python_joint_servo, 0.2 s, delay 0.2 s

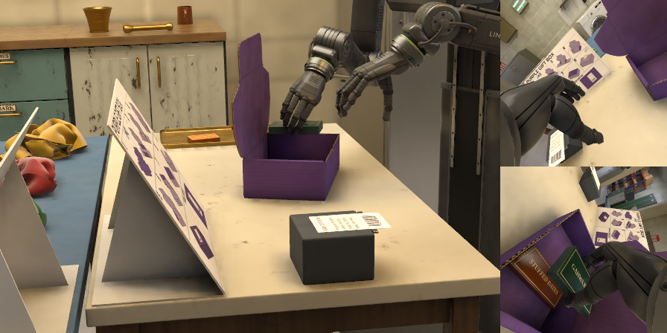R joints -1 5 -36 118 -11 -73 -18, 421 -24 116, 31 -30 -90, 69 73 0, 51, tips 13 2 105, 17 65 106, 4 66 105, -11 61 102, -23 63 91. L joints 2 52 -6 118 53 -57 1, 483 282 200, 15 -7 -99, -89 42 -17, 70, tips 12 2 104, 17 -81 105, 3 -81 106, -10 -81 102, -23 -81 89. Torso joints 766. Base. Camera 1402 1439 497, -49 -83 -26, -86 51 -3
right.servo_j([-0.024, 0.092, -0.634, 2.067, -0.200, -1.268, -0.320])
right.gripper.move(0.051)
right.move_thumb(0.013, 0.002, 0.105)
right.move_index(0.017, 0.065, 0.106)
right.move_middle(0.004, 0.066, 0.105)
right.move_ring(-0.011, 0.061, 0.102)
right.move_little(-0.023, 0.063, 0.091)
left.servo_j([0.034, 0.907, -0.110, 2.053, 0.932, -0.997, 0.016])
left.gripper.move(0.070)
left.move_thumb(0.012, 0.002, 0.104)
left.move_index(0.017, -0.081, 0.105)
left.move_middle(0.003, -0.081, 0.106)
left.move_ring(-0.010, -0.081, 0.102)
left.move_little(-0.023, -0.081, 0.089)
torso.move(0.766)
base.move(0.000, 0.000, 0.000)

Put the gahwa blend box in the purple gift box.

right.servo_j([-0.009, 0.164, -0.687, 1.954, -0.201, -1.141, -0.211])
right.gripper.move(0.036)
right.move_thumb(0.014, 0.019, 0.105)
right.move_index(0.017, 0.050, 0.102)
right.move_middle(0.004, 0.063, 0.105)
right.move_ring(-0.011, 0.060, 0.102)
left.servo_j([0.035, 0.907, -0.111, 2.053, 0.932, -0.997, 0.016])
left.move_thumb(0.012, 0.002, 0.105)
left.move_little(-0.023, -0.081, 0.090)
